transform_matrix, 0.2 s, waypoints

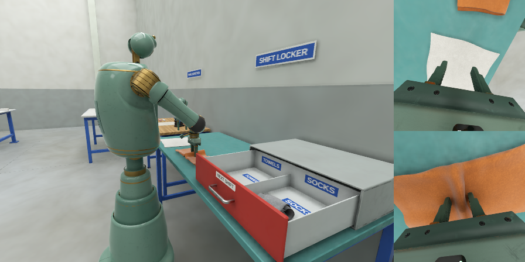R 396 20 839, 1 -1 -100, -3 100 -1, 40. L 427 326 959, 0 -1 -100, -100 4 0, 56. Base. Camera -122 -1111 1265, 42 88 -21, 90 -43 1
right matrix: -0.999 -0.033 0.010 0.396 -0.034 0.999 -0.006 0.020 -0.010 -0.007 -1.000 0.839; gripper: 0.040
left matrix: -0.040 -0.999 0.002 0.427 -0.999 0.040 -0.006 0.326 0.006 -0.002 -1.000 0.959; gripper: 0.056
base: 0.000 0.000 0.000

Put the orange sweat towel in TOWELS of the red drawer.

right matrix: -1.000 -0.031 0.007 0.396 -0.031 1.000 -0.007 0.024 -0.007 -0.007 -1.000 0.837; gripper: 0.012
left matrix: -0.039 -0.999 0.006 0.427 -0.999 0.039 -0.004 0.326 0.004 -0.006 -1.000 0.959
base: 0.000 0.001 0.000
